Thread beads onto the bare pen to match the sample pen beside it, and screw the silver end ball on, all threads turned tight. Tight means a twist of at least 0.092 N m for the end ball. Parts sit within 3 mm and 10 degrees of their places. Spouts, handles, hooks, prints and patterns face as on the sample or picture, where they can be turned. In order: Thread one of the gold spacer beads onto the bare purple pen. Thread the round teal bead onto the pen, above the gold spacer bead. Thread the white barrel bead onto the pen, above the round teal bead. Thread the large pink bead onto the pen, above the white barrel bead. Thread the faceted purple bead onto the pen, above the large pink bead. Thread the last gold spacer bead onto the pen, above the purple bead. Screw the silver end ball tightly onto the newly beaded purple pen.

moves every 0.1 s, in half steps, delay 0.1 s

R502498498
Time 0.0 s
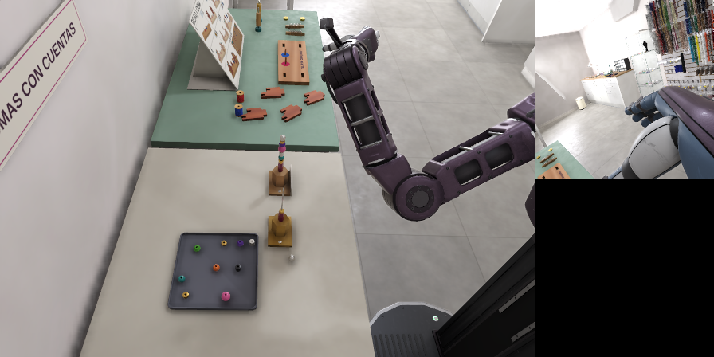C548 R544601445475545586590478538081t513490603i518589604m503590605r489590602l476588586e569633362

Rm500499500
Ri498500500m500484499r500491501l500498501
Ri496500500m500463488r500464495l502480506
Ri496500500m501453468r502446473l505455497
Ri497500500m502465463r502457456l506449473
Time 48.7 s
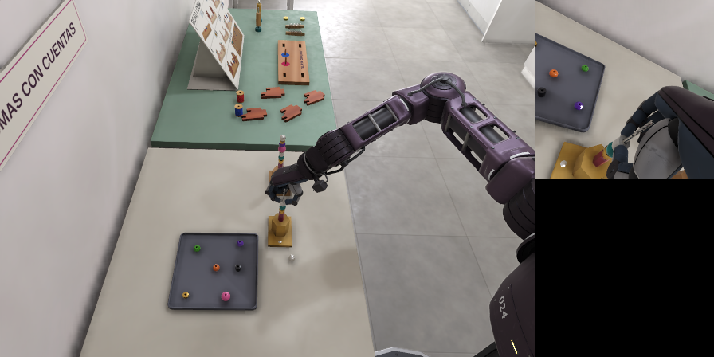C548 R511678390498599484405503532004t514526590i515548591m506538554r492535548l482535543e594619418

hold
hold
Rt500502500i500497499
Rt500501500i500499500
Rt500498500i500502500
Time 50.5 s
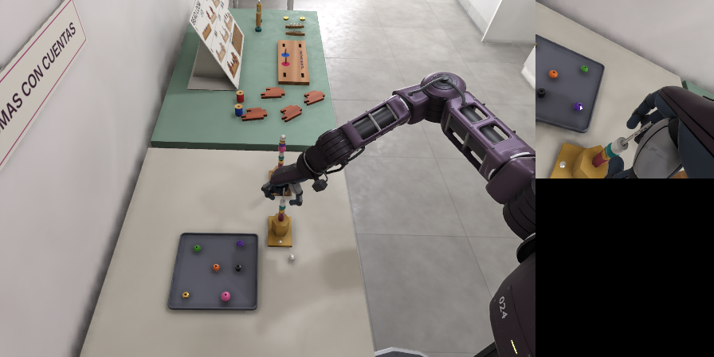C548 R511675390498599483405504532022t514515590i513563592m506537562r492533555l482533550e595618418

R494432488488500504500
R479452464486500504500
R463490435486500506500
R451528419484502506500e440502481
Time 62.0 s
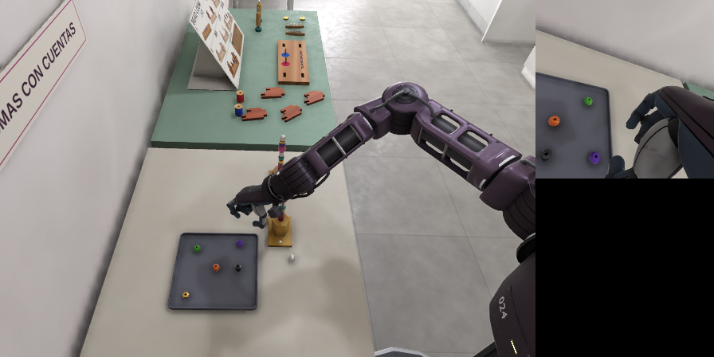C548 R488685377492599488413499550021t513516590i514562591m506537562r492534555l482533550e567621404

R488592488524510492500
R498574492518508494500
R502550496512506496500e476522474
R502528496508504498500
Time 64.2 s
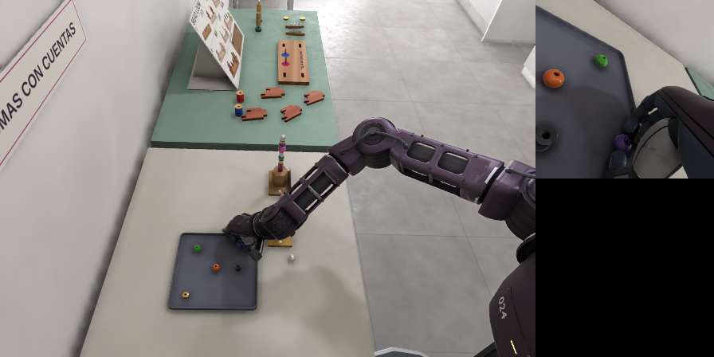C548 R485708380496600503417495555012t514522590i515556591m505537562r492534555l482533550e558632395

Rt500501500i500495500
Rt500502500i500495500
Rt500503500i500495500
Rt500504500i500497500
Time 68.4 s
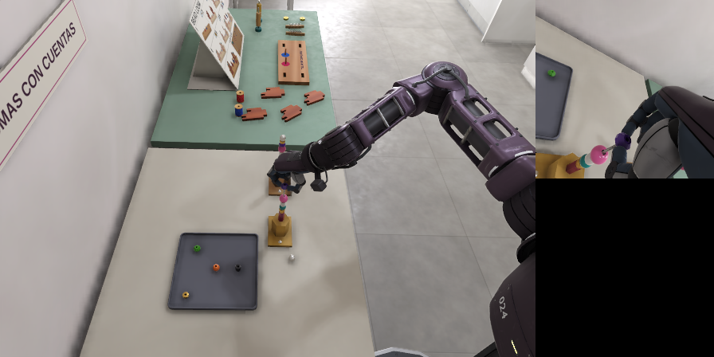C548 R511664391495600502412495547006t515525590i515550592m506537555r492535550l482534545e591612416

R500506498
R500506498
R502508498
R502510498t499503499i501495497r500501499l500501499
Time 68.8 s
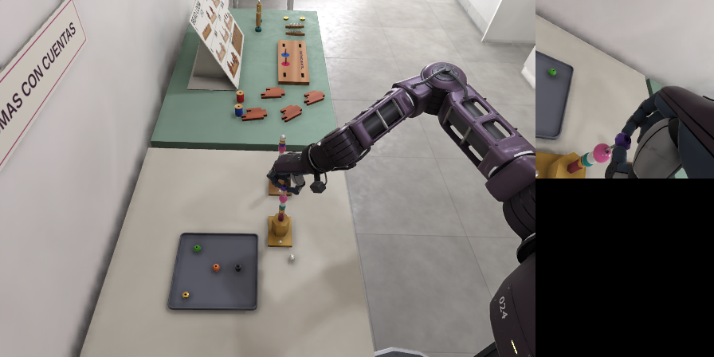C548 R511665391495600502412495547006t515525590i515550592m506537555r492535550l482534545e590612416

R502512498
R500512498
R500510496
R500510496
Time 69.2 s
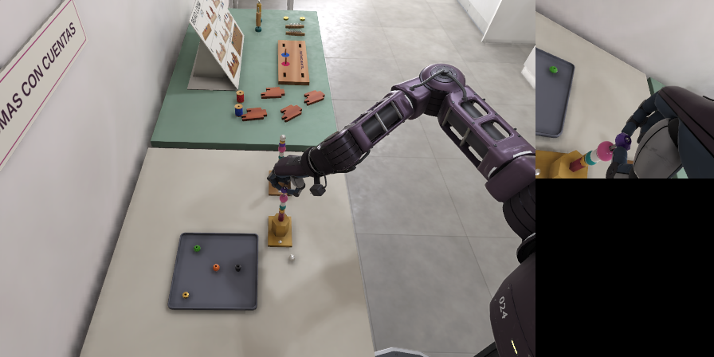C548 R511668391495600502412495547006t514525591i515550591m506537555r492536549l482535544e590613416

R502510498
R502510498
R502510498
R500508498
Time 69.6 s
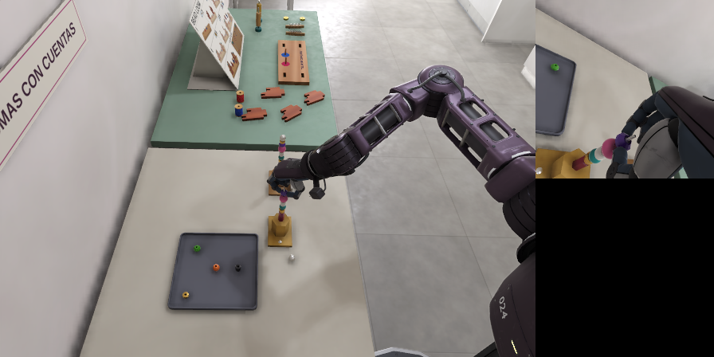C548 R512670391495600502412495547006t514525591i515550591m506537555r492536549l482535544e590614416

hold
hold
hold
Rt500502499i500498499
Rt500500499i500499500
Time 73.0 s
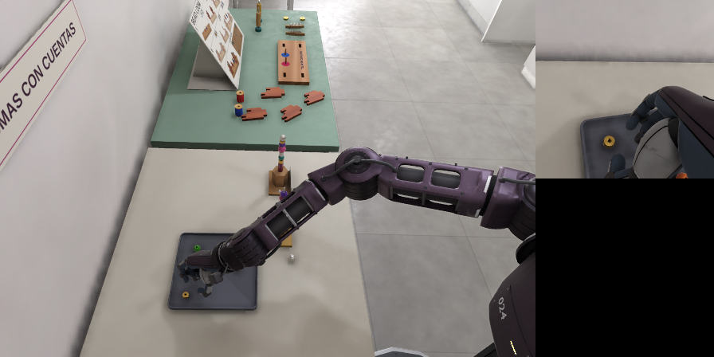C548 R459700343474588461421504562019t514518590i514561591m505537562r492534555l482533550e546638374

R494504492
hold
hold
hold
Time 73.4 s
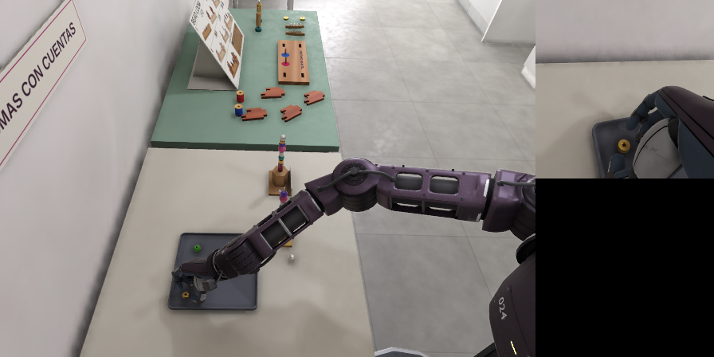C548 R458701342472588461422503563019t514518590i514561591m505537562r492534555l482533550e546639372

R496508502t500502500i500498500
R492514508t500504500i500496499m500500498r500500498l500500498
R488520508t500501500i500499500m499500500r499500500l500501500
R490522506t500503499i500497499m500500498r500500498l500501499
R494522504t500499500i500501500m500500501r500500501l500500501
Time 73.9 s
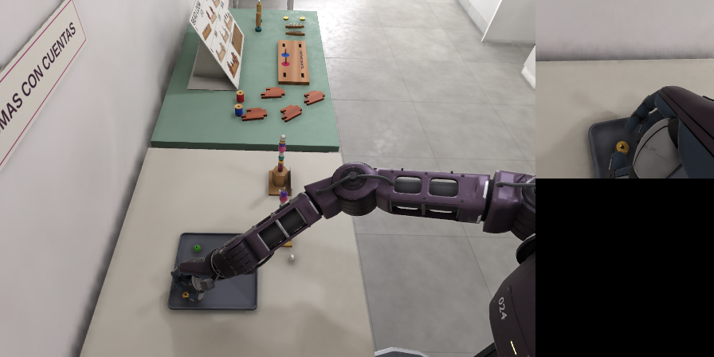C548 R455704343472588460422504562015t514520590i514559591m505537562r491534555l482533549e545642368

R498516502
R500508500t500498501
hold
Ri500500501
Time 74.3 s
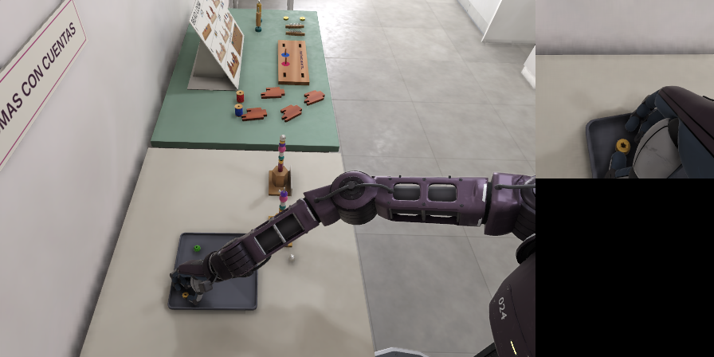C548 R455707344472588461422504563016t514520590i514559591m505537562r492534555l482533550e545643367

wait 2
Rt501505500i501495500
R504496496
Ri501495500
Ri500495500
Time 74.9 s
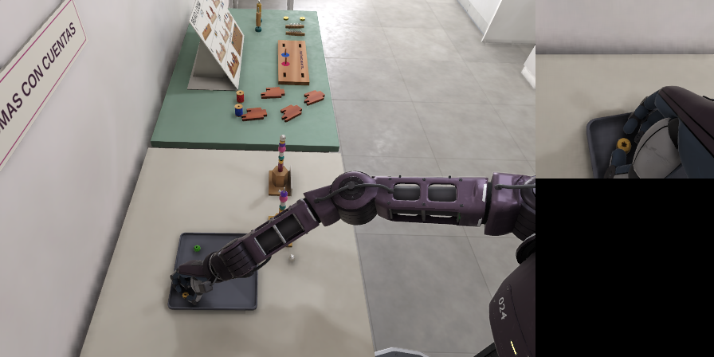C548 R455707344472588461422503562009t514524591i515555592m505537562r492534555l482533550e545643367

Rt500501500i500495500
Rt500502500i500495500
Rt500503500i501495500
Rt500503500i501495500
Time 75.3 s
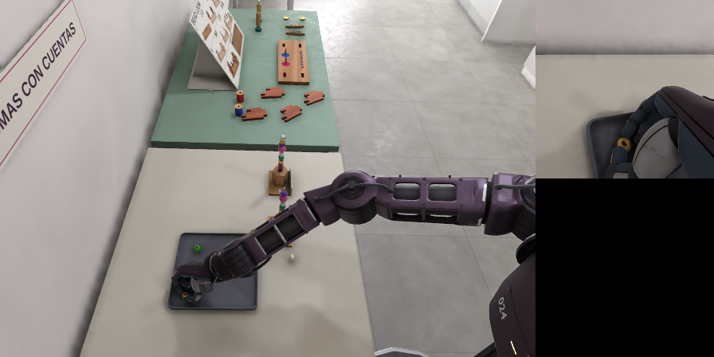C548 R455707344472588461422503563005t515526591i515549592m505537562r492534555l482533550e545643367

Rt500499499i500499499
Rt500502498i500497497m500500499r500500499l500500499
Rm500500497r500500497l501500498
Rt500504499
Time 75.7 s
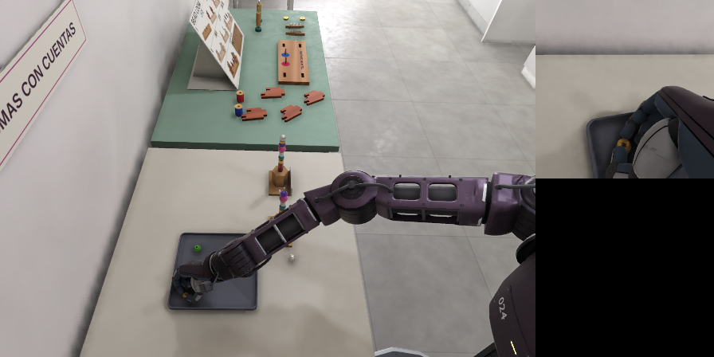C548 R455707344472588461422503563004t515526590i515548591m505537561r492534554l482533549e545643367

Rm500500497l501500498
R502494500m500500497r500500498l500500498
R504486502i501497499r500500498
R510472506
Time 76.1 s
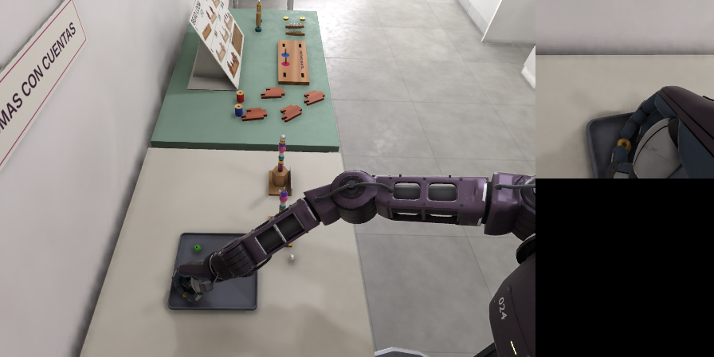C548 R455706344472588461422503563004t514526590i515548591m505537557r492534551l482533547e545642368

R522450514i501496499m500500498r500501498l500501499
R534430525
R549420539t501504498l500501499
R561418549500498500500t501505498i500495498r500501499e547438595
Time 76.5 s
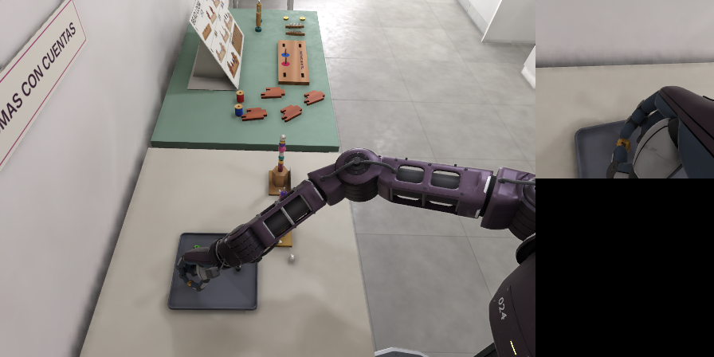C548 R461694349472588461422503563004t514526590i516548592m505537556r492535550l482534545e549634382

R571424555
R575428559l500500499
R577434561
R577434563
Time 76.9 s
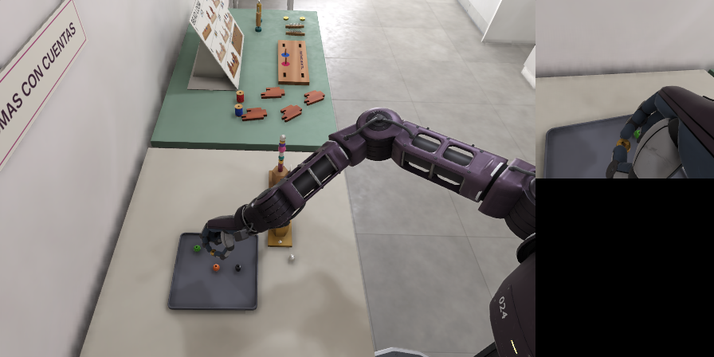C548 R475680361472587461422503562004t515526591i515548593m505537555r492535549l482534544e562624399

R579434563
R579434563
R577434561
R577436563
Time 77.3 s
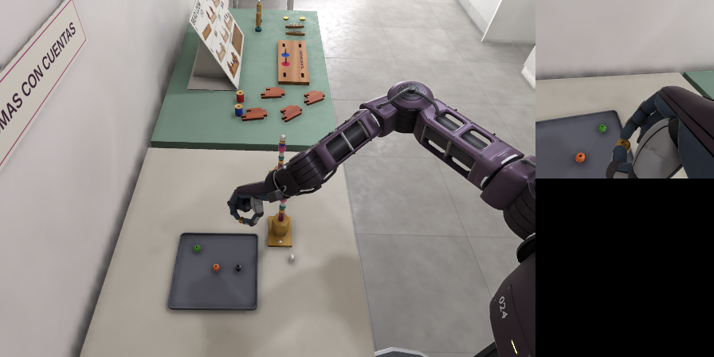C548 R491667374472587461422503562004t515526591i515548593m505537555r492535549l482534544e579618412

R579442563
R581454565
R575482559
R565510553
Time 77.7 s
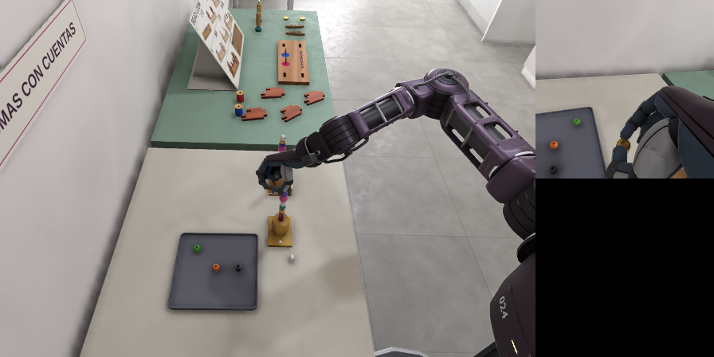C548 R506658387472587461422503562004t515526591i515548593m505537555r492535549l482534544e598617419

R545522537500498500500t501504499
R528520522t501503499i501496498l501500501
R512512508m500500501r500500501
R504504502500500498500t500503499
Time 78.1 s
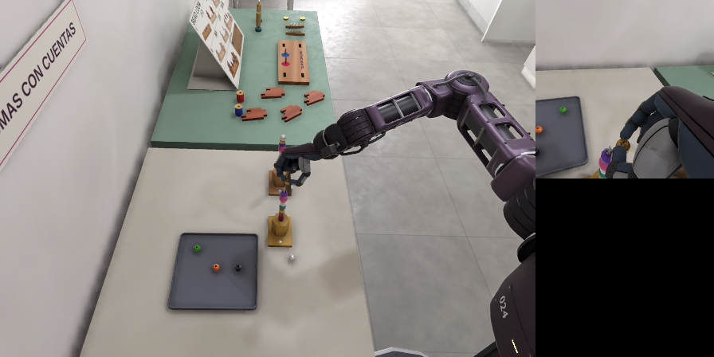C548 R513662393472587460421503562004t515526591i515548592m505537556r492535549l482534545e607619420

Rl500500501
hold
hold
hold
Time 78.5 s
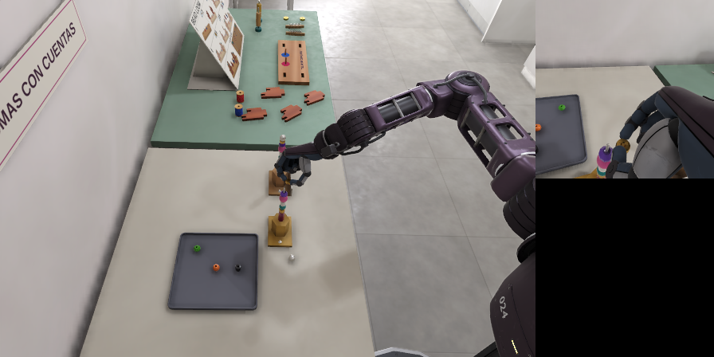C548 R513662393473587460421504562004t515526591i516548592m505537556r492535550l482534546e607619420

hold
R498500498
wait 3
R500500496
R498500494
R496498492
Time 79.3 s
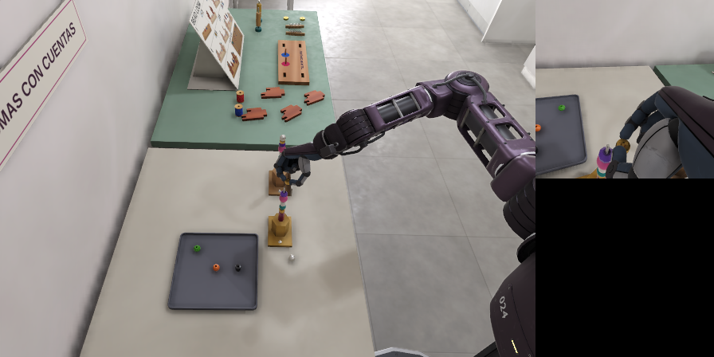C548 R513662393473587460421504562004t515526591i516548592m505537556r492535550l482534546e606619420

R494498490
R494498488
R494498488
R494498488
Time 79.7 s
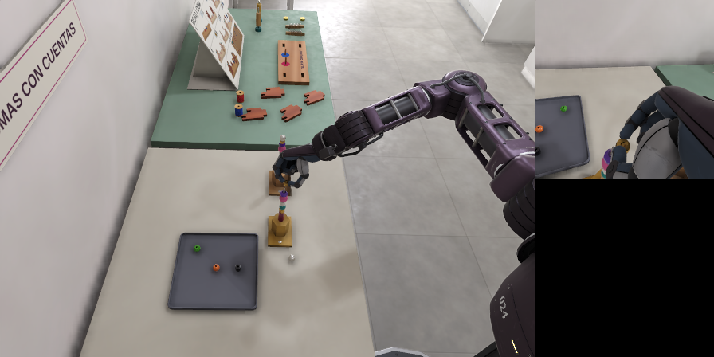C548 R512662391473587460421504562004t515526591i516548592m505537556r492535550l482534546e605618420

R496502492
R498504494
R498506496
R500506496
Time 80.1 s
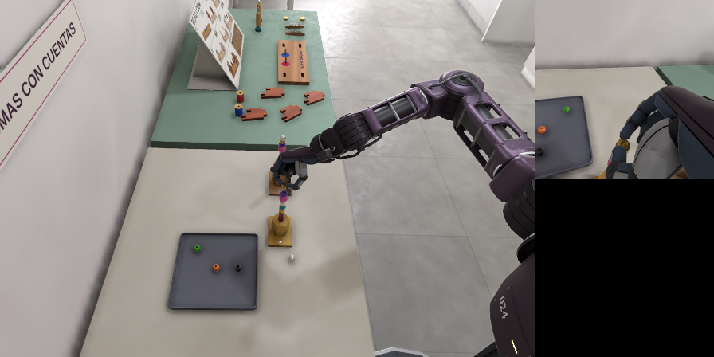C548 R511662390473587460421504562004t515526591i516548592m505537556r492535550l482534546e603619420

R500506498
R502506498
R500506498
R500506498
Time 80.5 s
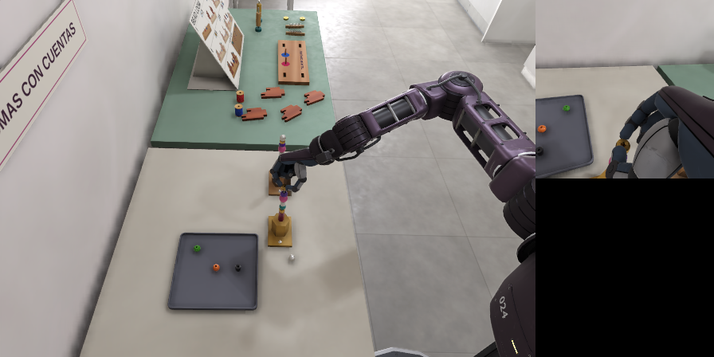C548 R511664390473587460421504562004t515526591i516548592m505537556r492535550l482534546e603619420

R500508498
R502508496
R502510496
R500508498
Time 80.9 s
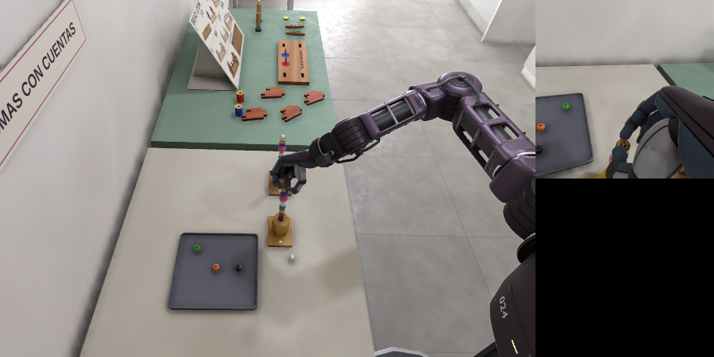C548 R511665390473587460421504562004t515526591i516548592m505537556r492535550l482534546e603619420

hold
R500502498
hold
hold
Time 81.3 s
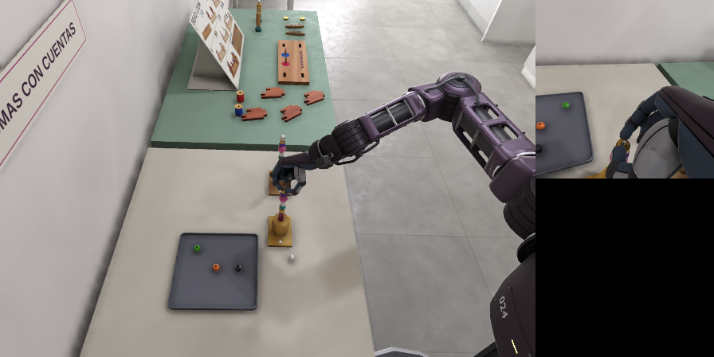C548 R511667390473587460421504562004t515526591i516548592m505537556r492535550l482534546e603619420

hold
Rt500502499i500498499
Rt500501500i500499500
Rt500498500i500502500
Rt500495500i500505500
Rt499490500i499514499m500500502r500500501l500500501
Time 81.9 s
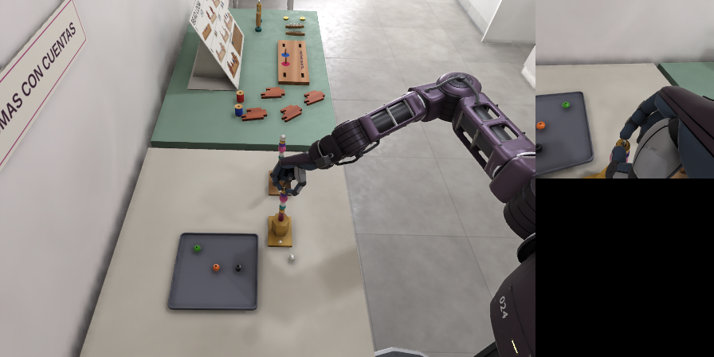C548 R511667390473587460421504562006t515524591i516549592m505537556r492535550l482534546e603619420

Rm500500504r500499503
Rt499497499i499507499m500500504r500499504l500500501
Rm500500503r500498503l500500501
Rt500502500i499500500m500500502r500500502l500500501
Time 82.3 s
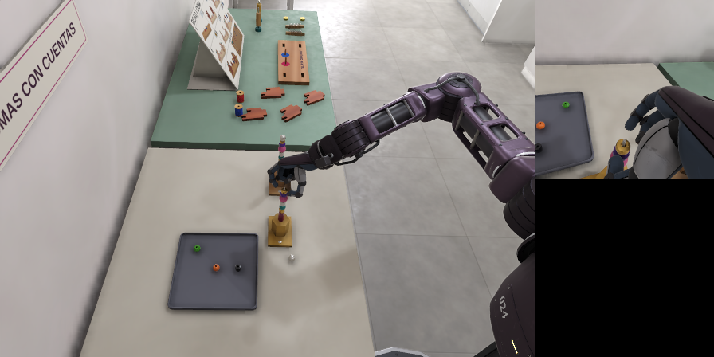C548 R511667390473587460421504562020t514517591i514561591m505537560r492534553l482534547e603620420

Rl500500501
R500494498502498500500m500500501r500500501l501499503
R502486498504494500500
R506476492506486500500
R512470482510478500500
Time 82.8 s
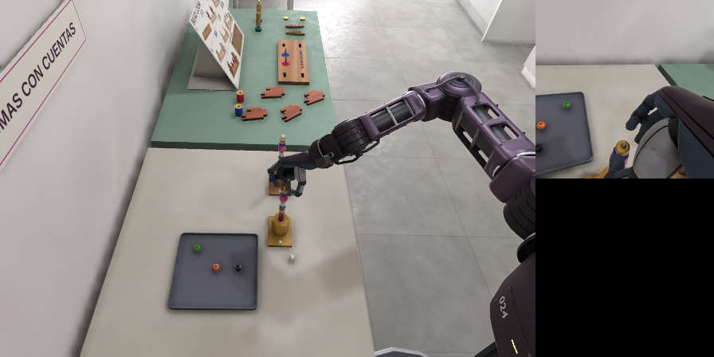C548 R511665390474588461420503559018t514518591i514561592m505537562r492534555l482533550e604619420

R519476466514472498500
R523496454516468498500
R527512444516466498500e500496498
R527522444516466498500e496494498
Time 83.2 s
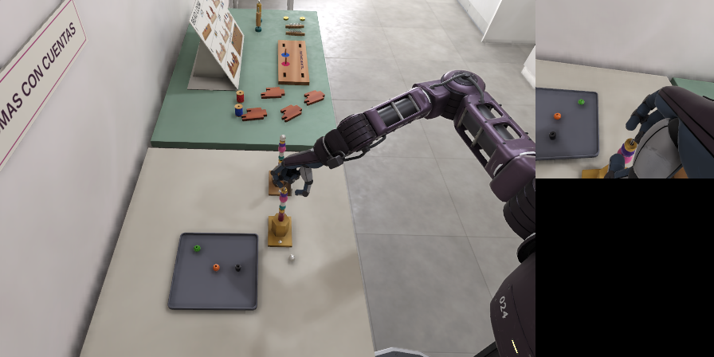C548 R515662383482592465409498542018t514518591i514561592m505537562r492534555l483533550e604618420

R527528446516466498500
R523536450516466498500
R521546458516466498500
R515552466516466498500
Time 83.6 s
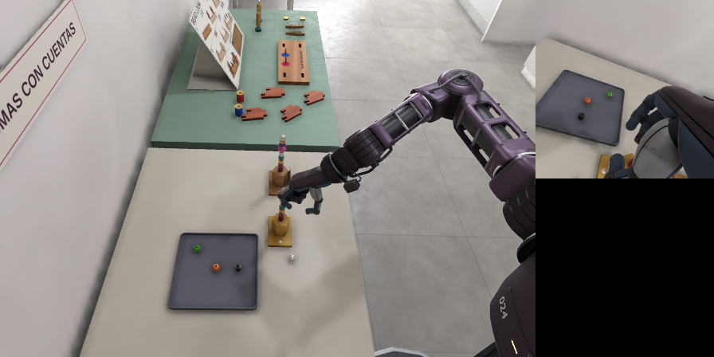C548 R520669374490596472402496520018t514518591i514561592m505537562r492534555l483533550e602618420

R510556474516466498500
R508560480516466496500
R504562486516466498500
R502564492516466498500
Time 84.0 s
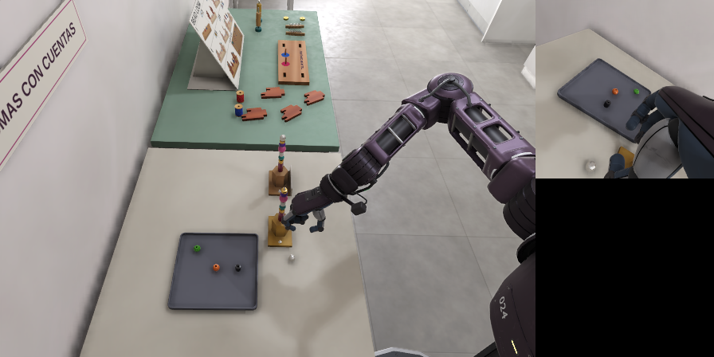C548 R522680370498598482400497496018t514518591i514561592m505537562r492534555l483533550e597621419

R500564494516466498500
R500562496516466498500
R500562496516468498500
R500558496514468498500e468506489
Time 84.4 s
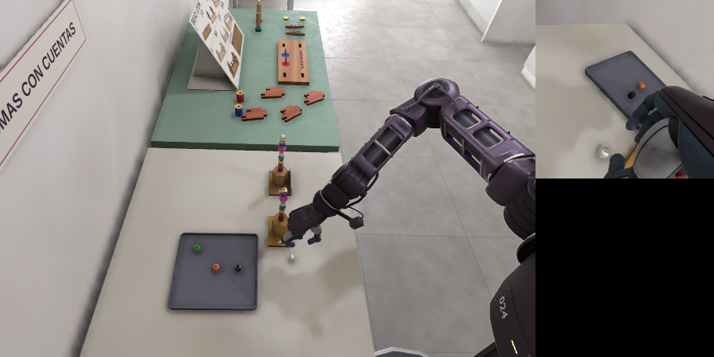C548 R523694369502600493404500472018t514518591i514561592m505537562r492534555l483533550e591623417

R500550496512474498500e470504490
R500534496510482500500e478502492
R502520498506490500500
hold
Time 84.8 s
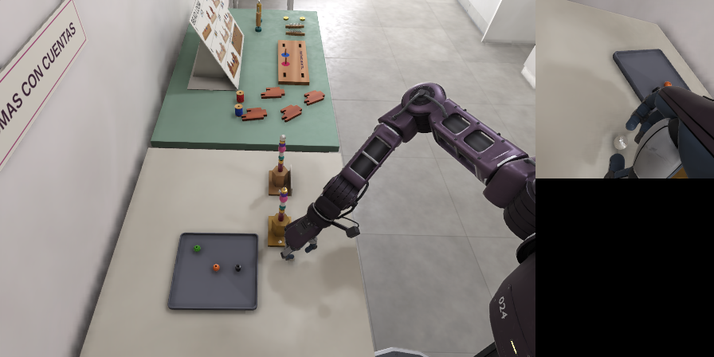C548 R522703369503600501410503456018t514518591i514561592m505537562r492534555l483533550e586624415

hold
R500498498
hold
R498500498
R492504498
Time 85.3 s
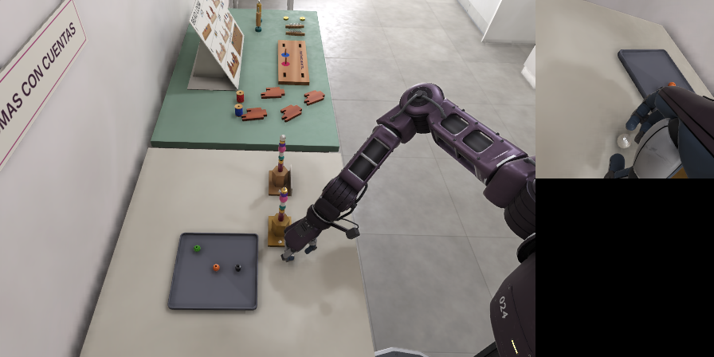C548 R523703369503600501410503456018t514518591i514561592m505537562r492534555l483533550e586624415

R484510498
R478516498
R478518500
R484518500
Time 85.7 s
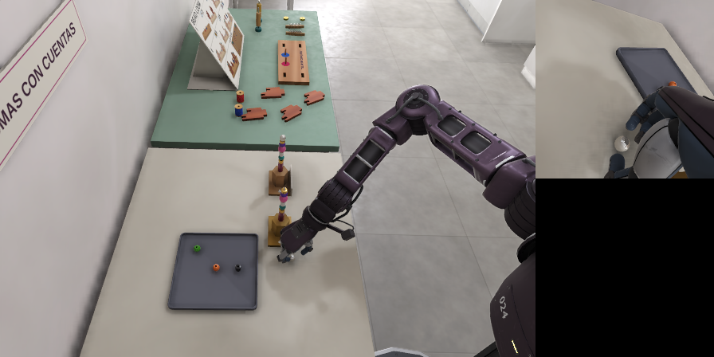C548 R519706369503600501410503456018t514518591i514561592m505537562r492534555l483533550e582625413

R492516500
R498510498
hold
hold
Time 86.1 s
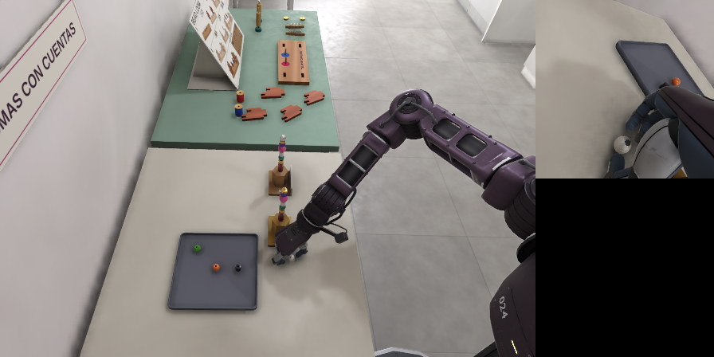C548 R517708369503600501410503456018t514518591i514561592m505537562r492534555l483533550e581626412

hold
R502498500t501505500i501495500
R504498500
Rt500504500i500495500
Ri500495500
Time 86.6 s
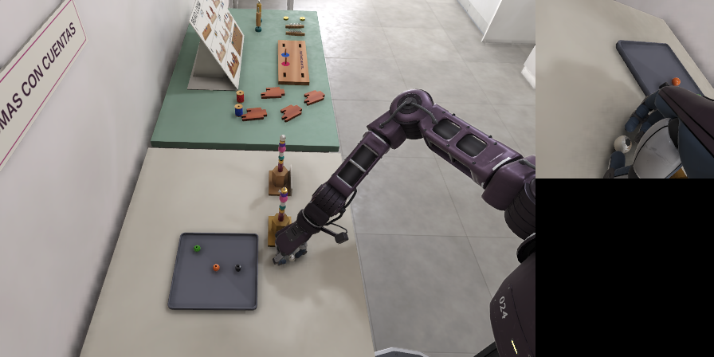C548 R518708369503600501410503456012t515522591i515557592m505537562r492534555l483533550e581626413

Rt500501500i501495500
Rt500498500i501495500
Rt500497500i501495500
Ri500495500
